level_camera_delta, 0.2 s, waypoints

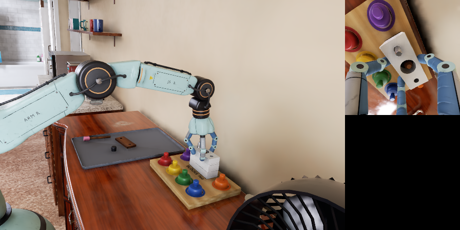R 136 420 884, 12 99 6, 86 -8 -51, 55, tips 0 -34 146, 37 20 147, -28 13 145. Base. Camera 1480, 2 30 95, 100 -6 0

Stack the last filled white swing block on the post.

R500500500500500500501t500498500i501501500m499501501 B500500500
